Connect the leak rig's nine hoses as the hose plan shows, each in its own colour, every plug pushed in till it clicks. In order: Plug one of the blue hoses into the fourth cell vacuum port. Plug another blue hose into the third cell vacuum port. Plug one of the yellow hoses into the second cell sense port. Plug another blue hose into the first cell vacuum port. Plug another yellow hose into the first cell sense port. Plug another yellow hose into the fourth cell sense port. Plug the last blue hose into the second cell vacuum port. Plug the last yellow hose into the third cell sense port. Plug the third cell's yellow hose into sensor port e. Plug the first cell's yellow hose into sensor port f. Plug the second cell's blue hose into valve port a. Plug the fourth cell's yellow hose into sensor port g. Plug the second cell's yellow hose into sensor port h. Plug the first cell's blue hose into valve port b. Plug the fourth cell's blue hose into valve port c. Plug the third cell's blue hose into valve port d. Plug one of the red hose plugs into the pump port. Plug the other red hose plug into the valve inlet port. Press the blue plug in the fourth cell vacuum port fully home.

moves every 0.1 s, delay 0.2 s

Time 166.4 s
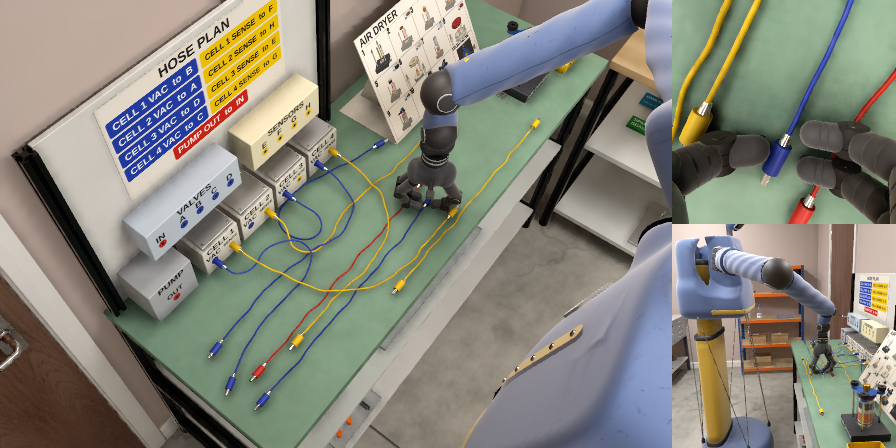C556 R556828485500600500402500521021t500478658i515521660m485521660e649691506

Rt500505500i500496500m500495500
hold
Rt500504500i500496500
Rt500503500i500496500m500496500
Ri500496501m500496501
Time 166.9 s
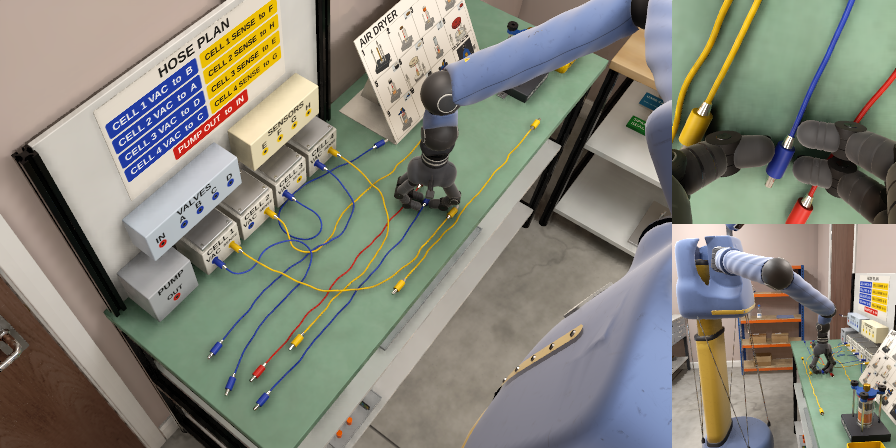C556 R556828485500600500402500521014t500482658i515518659m485518660e649692506

Rt500503501i500496501m500496501
Rt500498500i500495500m500501500
R501501499i500495500m500501500
Ri500494500
hold
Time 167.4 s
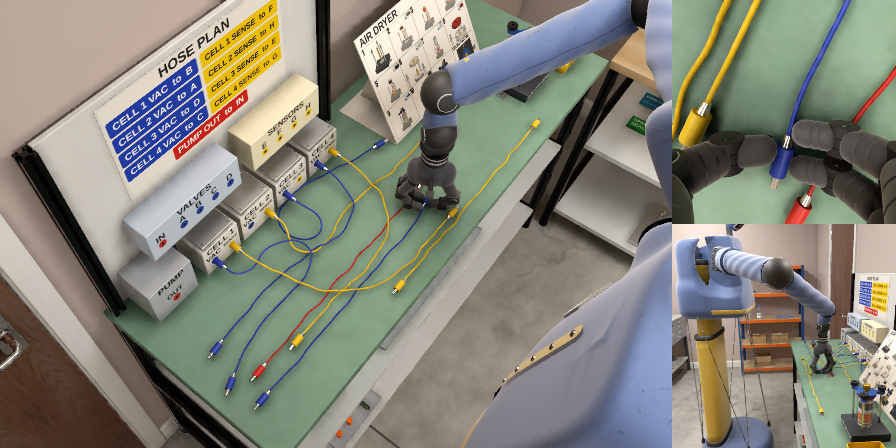C556 R556828485500600500402500521010t500482659i515515660m485515660e650691506

Ri500495500
Ri500498500
Rt500503499i500499499m500498499
Rt500505498i500497498m500496498
Rt500507497i500496498m500495498
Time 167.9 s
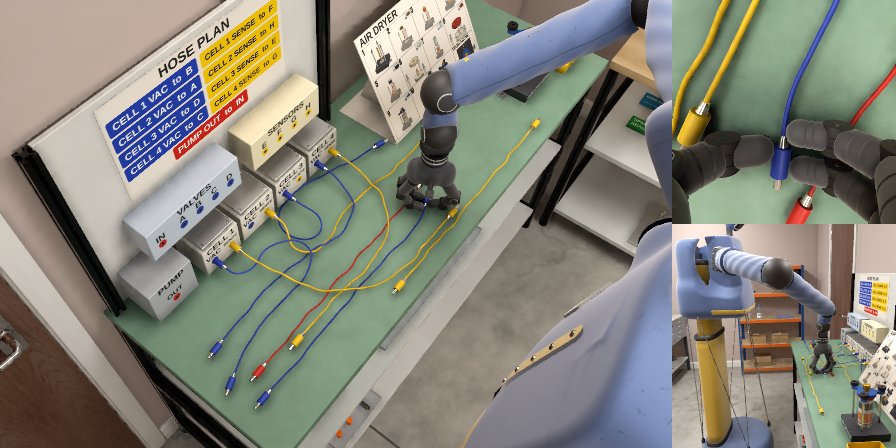C556 R556828485500600500402500521010t500481658i515511660m485515660e650691506

R501500498
R500492498i500495498
R497480497500499500500
R485468492500495500500t500505498
R469463485500489499500t500504498i500496498e470485505
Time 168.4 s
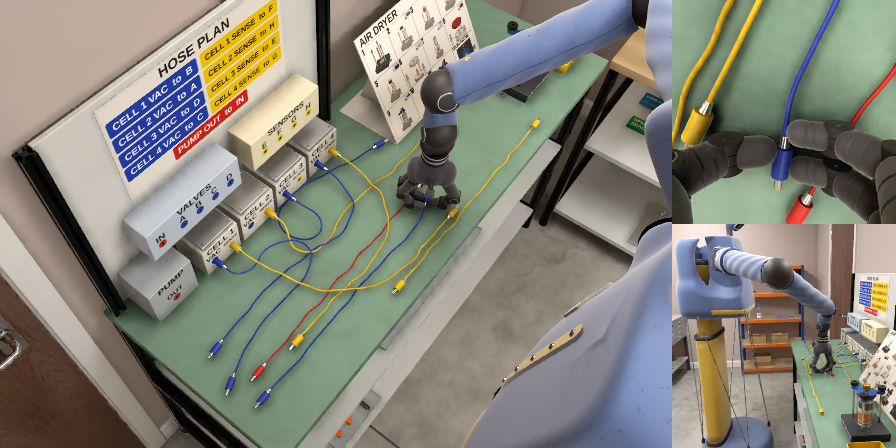C556 R556826485500600500402500521007t500483658i515511660m485515660e650691506

R454469480500484498500e450486506
R444480476500480497500t500505498i500495498e436493504
R441490475500477497500t500504499i500496499m500497499e430498500
R441495475501475497500i500496498m500496498e429500496
R441497474501473497500t500505498i500495498m500495498e426501491
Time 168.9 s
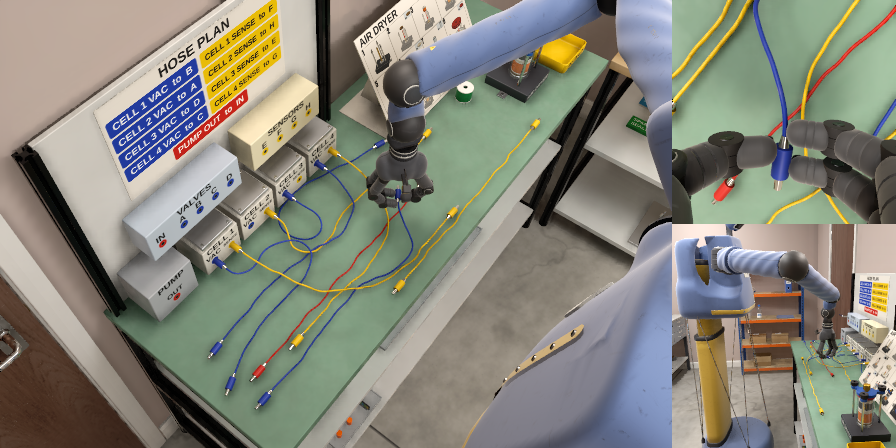C556 R534812476502600500400502494007t500483658i515511660m485515660e630685508

R442498473501473497500t500506497i500494497e427499487
R440498473501473498500e428498483
R440499473501474498500e432499480
R440499476502476499500e436499477
R441502478502478499500e439499474
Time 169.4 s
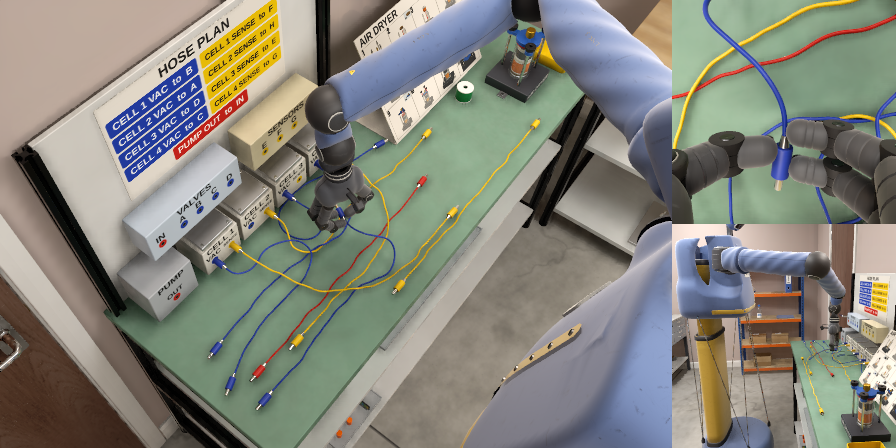C556 R502812463507600504416508446007t500483658i515511660m485515660e590684502

R444506482501482499500e440491471
R449509488501486500500e446490471
R456511495501491501500e460500476
R466513501501497501500e472510481
R476513505
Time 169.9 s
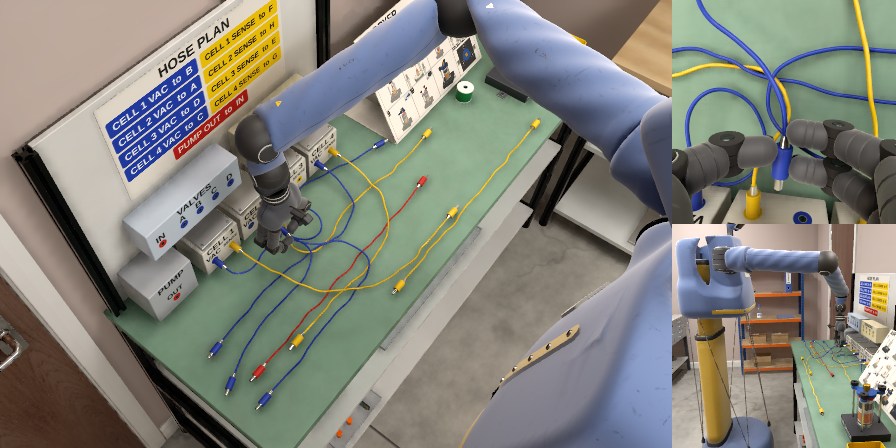C556 R472815454508599508440511421007t500483658i515511660m485515660e556680487

R484511507
R492508505
hold
Rt500504498i500496498m500496498
hold
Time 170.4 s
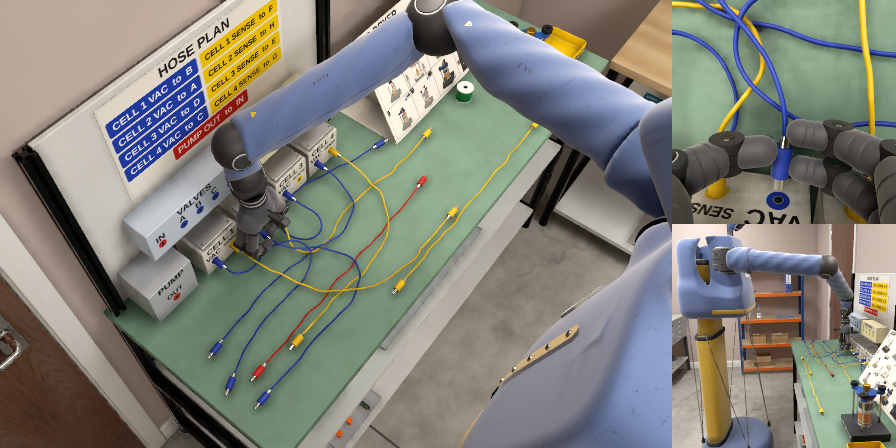C556 R462821457507599508441511420007t500483658i515511660m485515660e546684480

hold
R498498501500497500500t500505498i500495498m500495498
R495497504499495499500t500506497i500494497
R495497504m500494497
R496498502500499500500
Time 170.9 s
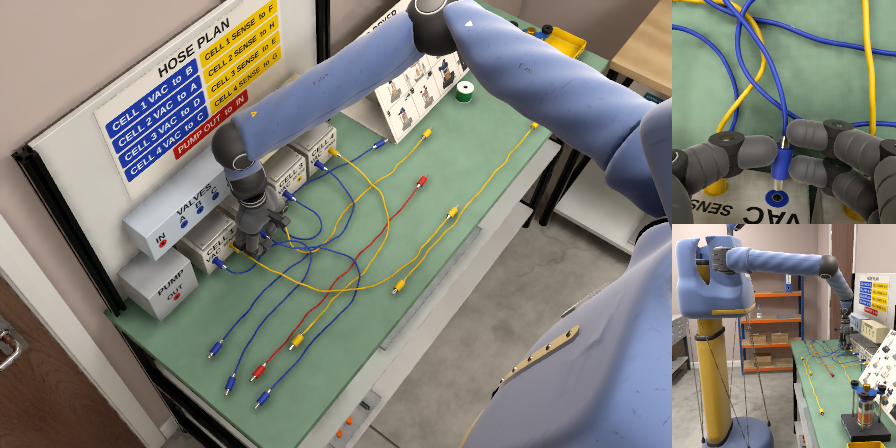C556 R461821457507599508443511419007t500483658i515511661m485515660e546684480

R497499502
R497499502
R498499501
hold
Rt500507496i500493496m500493497
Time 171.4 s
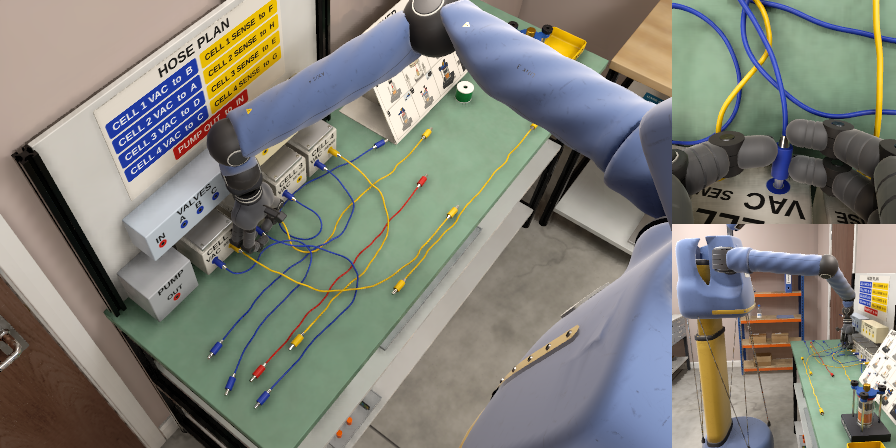C556 R459821459507599508445510417006t500483658i515511661m485514660e545684479

Rt500508496i500492496
R499498500t500511494i500490494m500491495
R498498501500500499500t500516491i500486492m500486493
R497497502t500517490i500485491m500485492
R495498502
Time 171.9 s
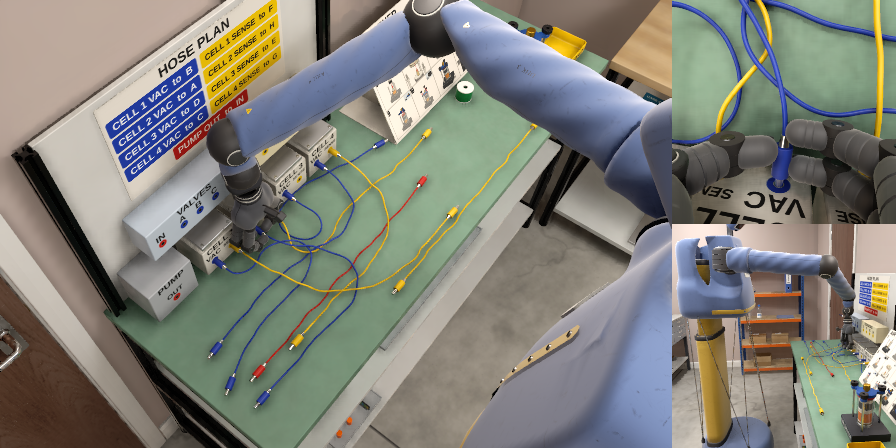C556 R459821459507599508445510417006t500484658i515510660m485514660e545684479

R494498503
R494498504499500500500
R493498504t500517490
R494498504500500500500
hold
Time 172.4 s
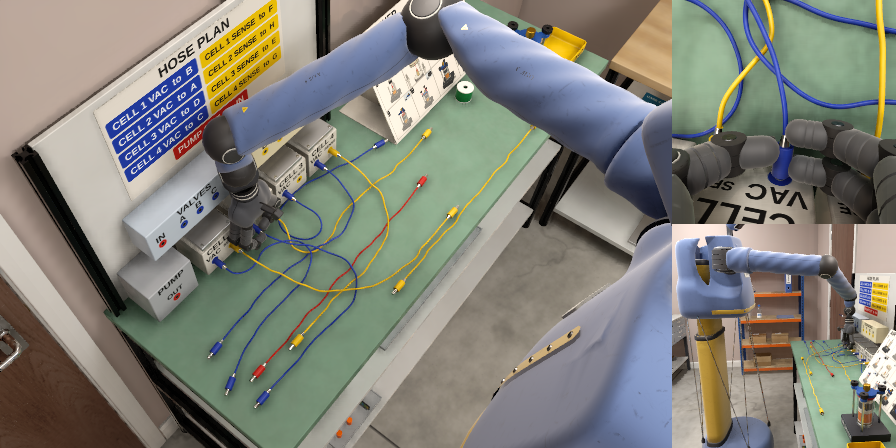C556 R458821460508599507445510417005t500485658i515510660m485514660e544685478

hold
R498498500t500516490
R499498499t500511493i500490494m500489494
R500498499t500502498i500501498m500498498
R500496498t500495500i500508499m500505499
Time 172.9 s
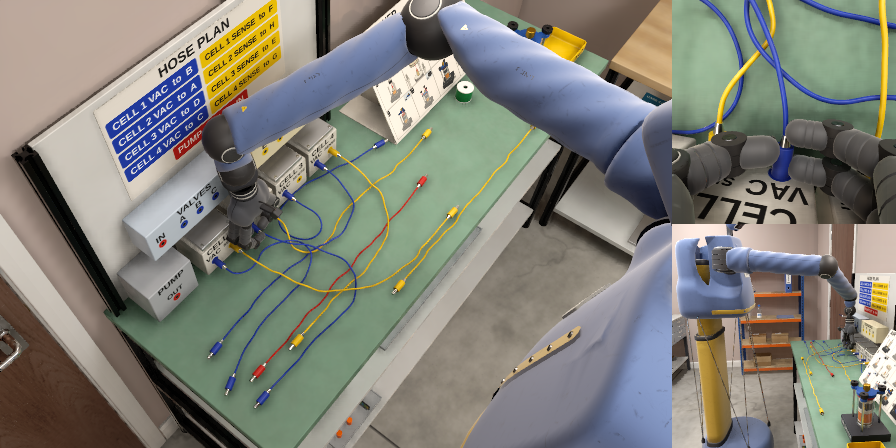C556 R457821461508599507445510417004t500485658i515510660m485514660e544685478

R504487495t500494501i500509500
R510478490500499499500t500494501i500508500m500505499
R524475481500495500500t500497501i500504501m500503501e514483512
R537477473500490500500t500499500i500501500m500501500e521481516
R547485471499481500500t500501500i500499500e528483519
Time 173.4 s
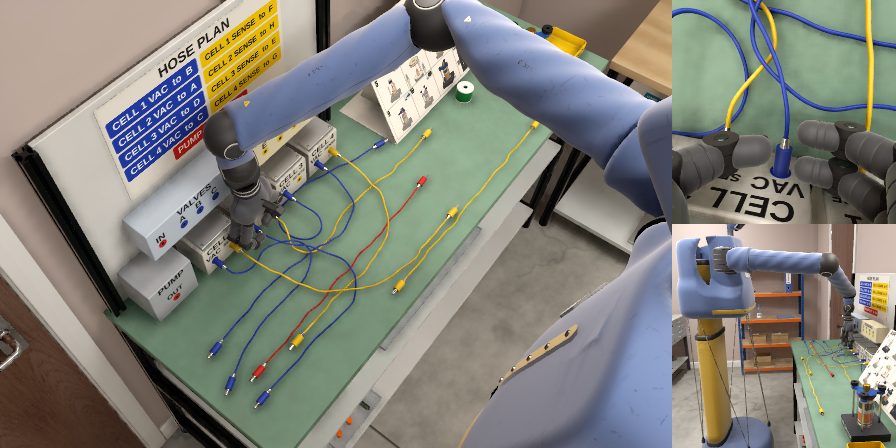C556 R460815458508599507447510416018t500479659i515520660m485519660e545682480

R549493473498474500500m500499500
R546499477498471500500
R542500481498470500500
R540501483497470500500e526493514
R539501484497470499500
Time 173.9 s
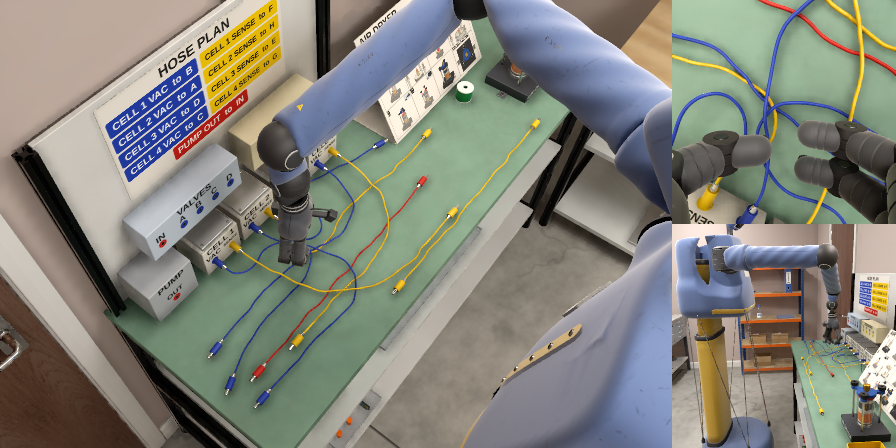C556 R484810445503600508485509401017t500479659i515519660m485519660e560673489

R538500483498470499500
R538500484498470499500
R538501484498470499500e521496509
R539501484498471499500e521495509
R541500482498471499500e522497509
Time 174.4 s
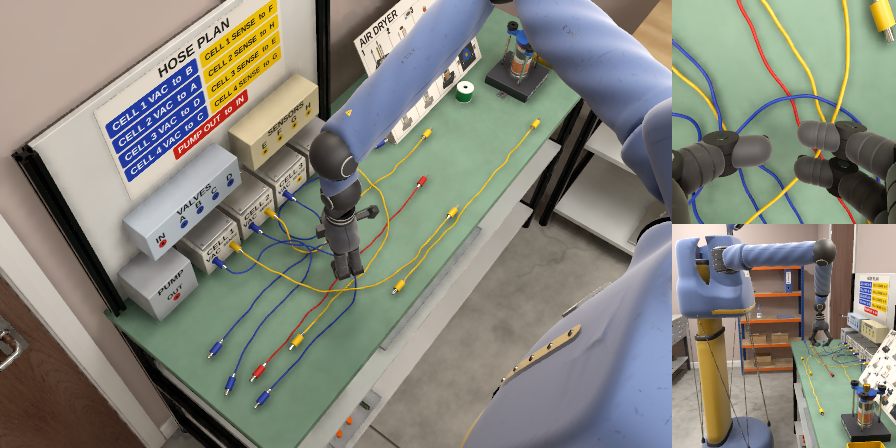C556 R503811438499600505536505407017t500479659i515519660m485519660e572669496

R542500482498472499500e523499509
R542503481498475498500e519503507
R537499485499481498500e517500506
R530500487499487499500e514502505
R522500490499492499500
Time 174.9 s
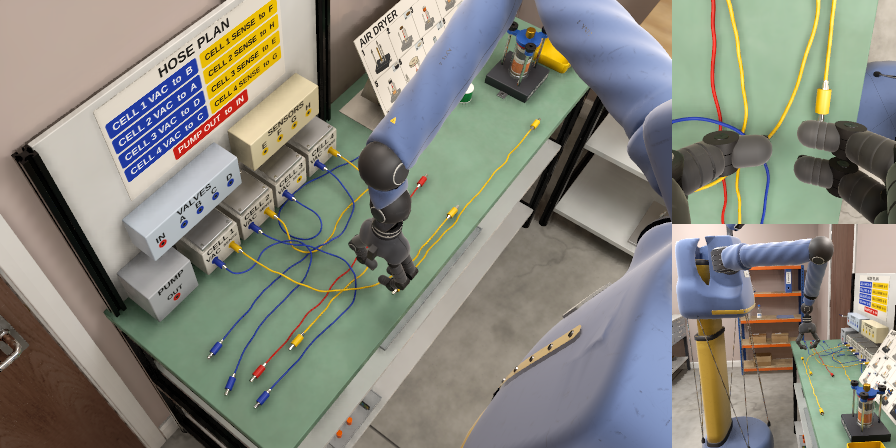C556 R528812428499600501581502441017t500479659i515519660m485519660e582667500

R513500493
hold
hold
hold
R504510505500499500500t500498500i500502500m500502500e521522507
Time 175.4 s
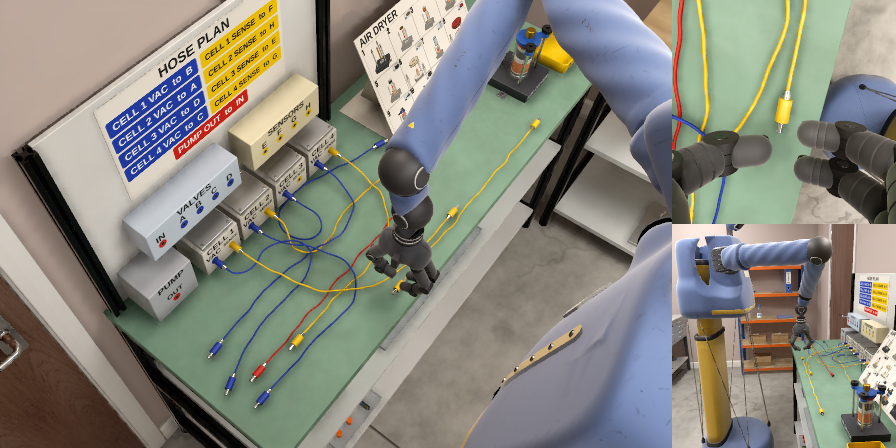C556 R536812425500600500586501449017t500479659i515519660m485519660e586668501

R509521510500498500500e531535509
R512527511
R508525508500499500500
R503519503
R502514499501499500500
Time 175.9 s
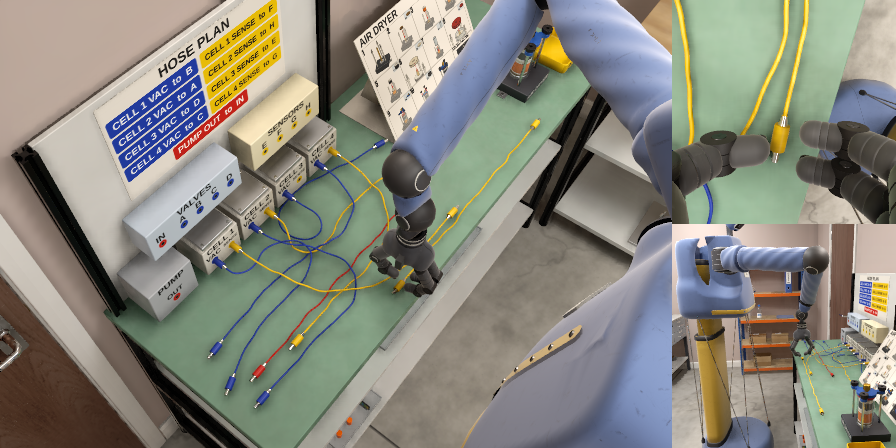C556 R539821429500600500587500451021t500477659i515521660m485521660e594678503

R505508495501497500500
R508502493500495500500e511512501
R507501495500496500500e515515502
R503503497e513515502
R500502499
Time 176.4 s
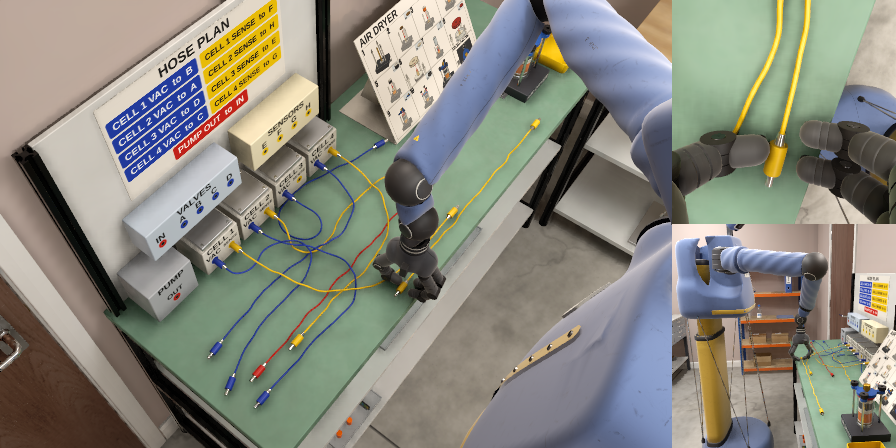C556 R542827428500600500590500456021t500477659i515521660m485521660e596685503

hold
hold
Rt500506500i500495500m500495500
hold
hold
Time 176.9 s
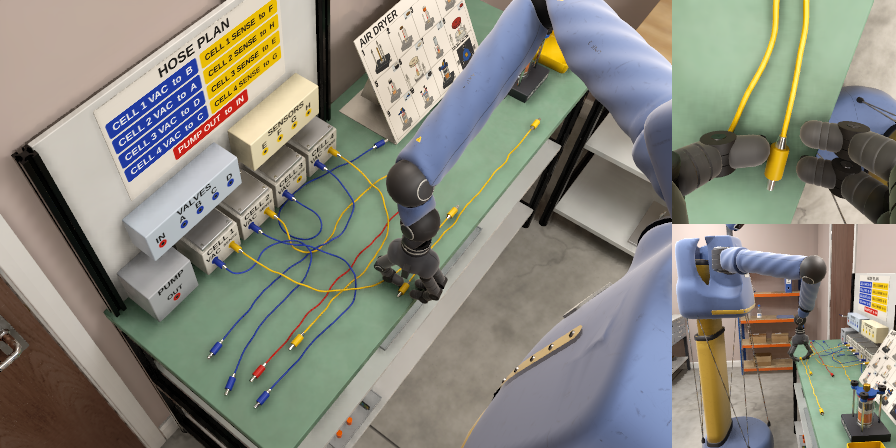C556 R542828428500600500590500456021t500478658i515521660m485521660e598688504

Rt500503500i500495500m500496500
Rt500502501m500496501
Rt500498501i500496501m500496501
Ri500495500m500501500
Ri500495500
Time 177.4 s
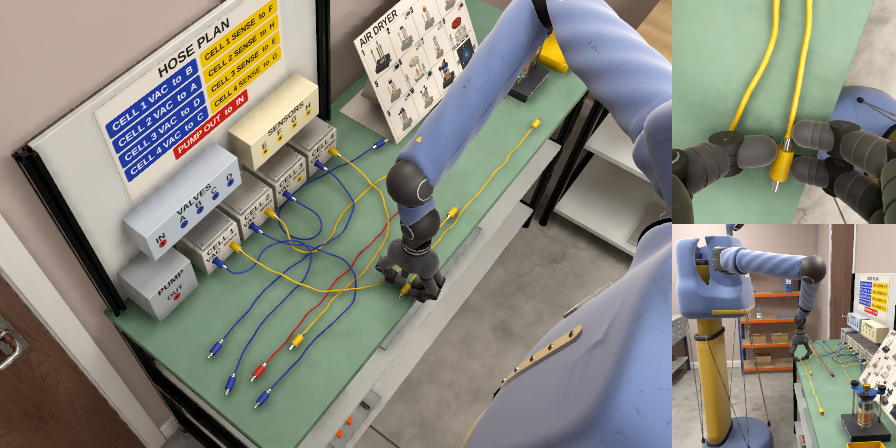C556 R542828428500600500590500456009t500483658i515515660m485516660e598688504

Rt500499500i500495500
R499501499i500495500
Ri500495500
Ri500495500
Rt500502500i500499500
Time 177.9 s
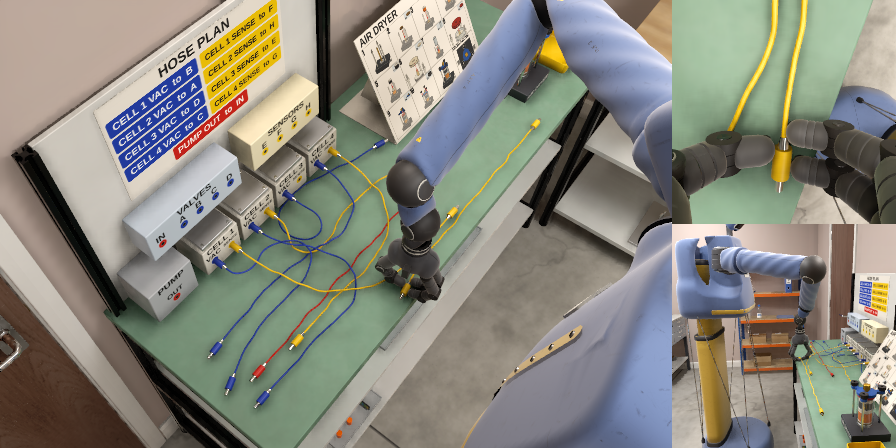C556 R542827428500600500590500456009t500481658i515510660m485516660e598688504

Rt500504498i500498498m500498499
Rt500507497i500496497m500496498
Rm500495498
R499494499
R498483500
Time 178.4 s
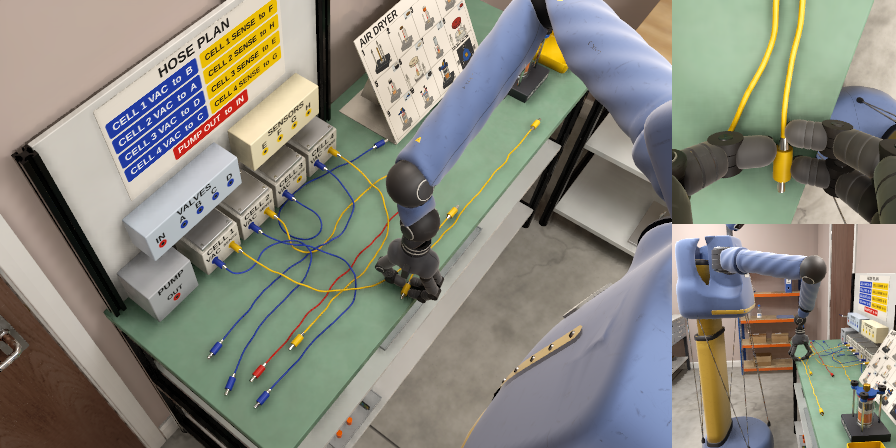C556 R542828428500600500590500456007t500483658i515510659m485516659e598688504

R495468502500505500500t500505498i500495498
R491454505500512499500
R486446509499519499500e508463503
R481445514499525499500
R478449519499528498500
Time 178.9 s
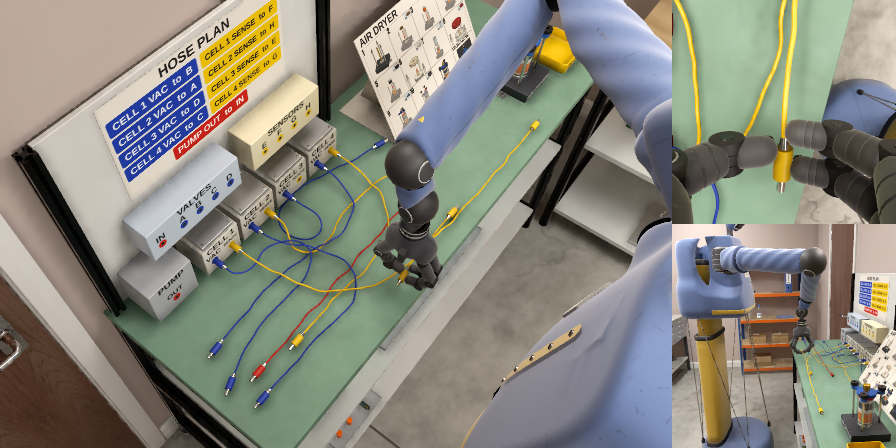C556 R539812431500600500584500446007t500483658i515510660m485516659e600680505

R476457525499529498500e511469502
R474466531498529499500e511476500
R473476534498529499500
R473485537499529499500
R474492539499528499500
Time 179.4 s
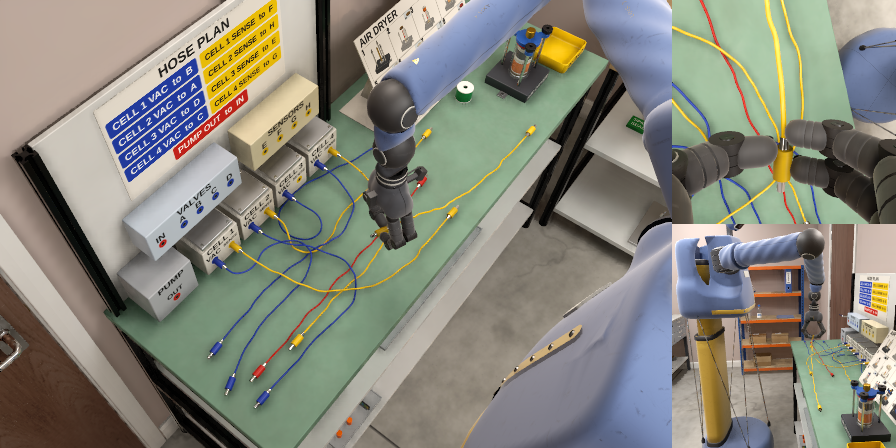C556 R527790444501600496545496411007t500483658i515510660m485516659e605663506

R474498539499528500500e505506501
R473503539499529501500e503506501
R472509539499529501500
R472517538499529501500
R474529533499528501500
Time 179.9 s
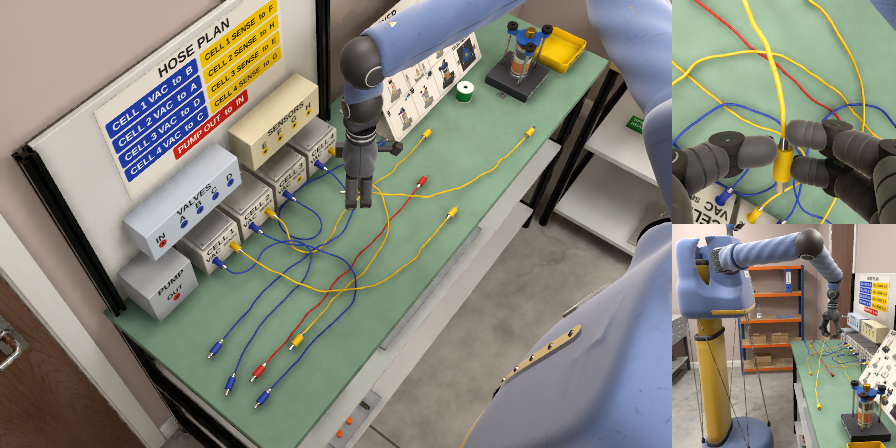C556 R512789466500600492492492401007t500483658i515510660m485516659e607663506

R475540528500527501500
R477544523500523501500e484533497
R478541519501518502500e485530496
R479533516501512502500e484524495
R481526514
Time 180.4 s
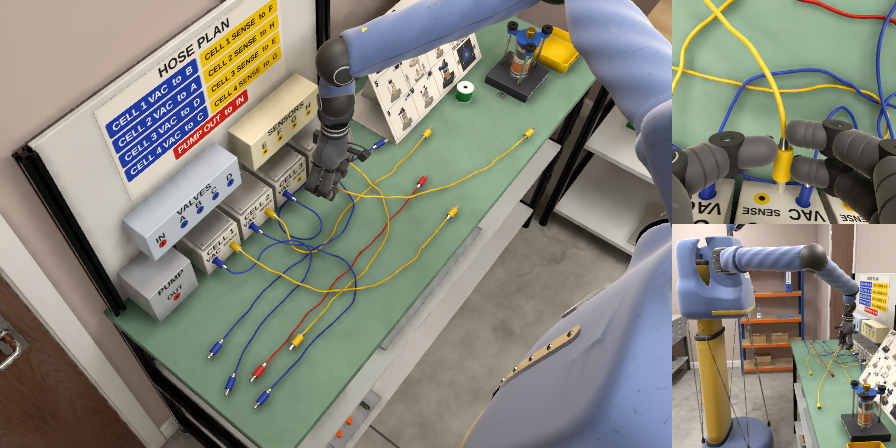C556 R498808483496599490446490416007t500483658i515510660m485516659e601677505

R484522511
R488516508
R492508505
hold
Rt500504499i500496498m500497499
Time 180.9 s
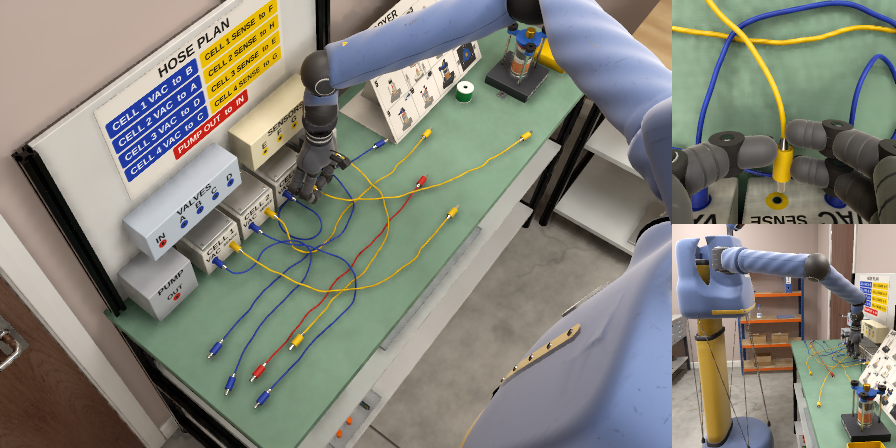C556 R489821490494599491440489420007t500483658i515510660m485516659e592686502

R500498498
hold
Rt500504498m500496499
hold
Ri500495498
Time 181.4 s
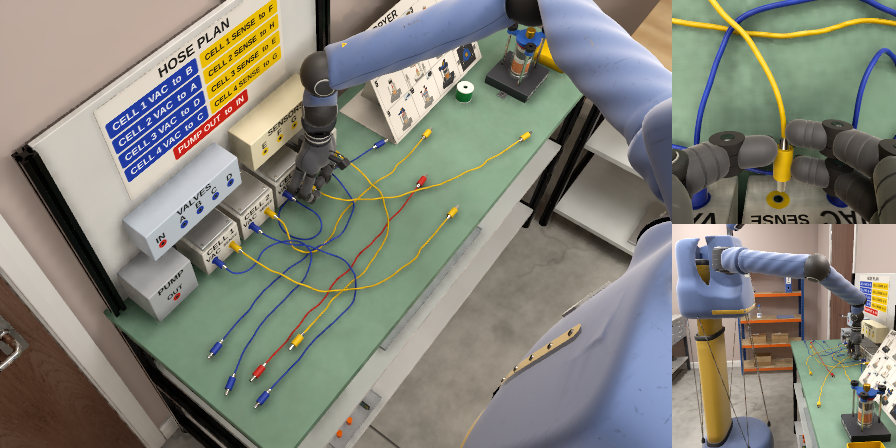C556 R488821490494599492441489420007t500483658i515510660m485516660e591686502

R499498500t500506497i500494497m500494497
R497498502500501499500
R496498502i500493497
R495499502
R496499502
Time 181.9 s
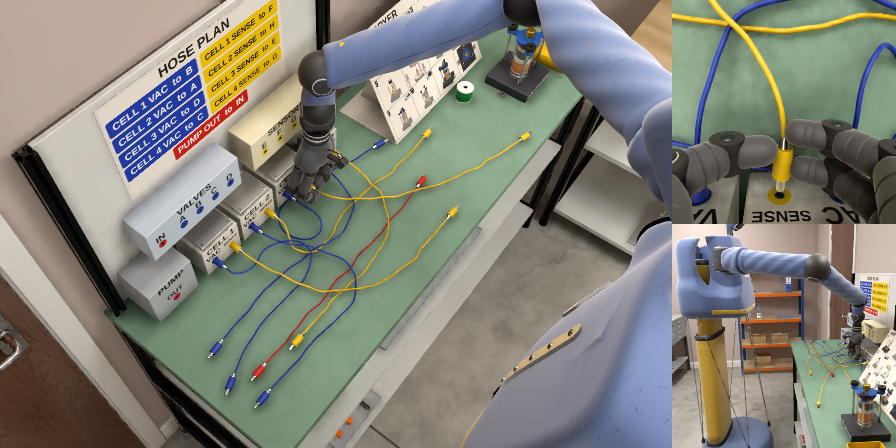C556 R487821491494599491440490421006t500484658i515510661m485515660e590687502

R496498502
hold
Rt500507496i500493496
Rt500508496m500493497
Rt500509495i500492495
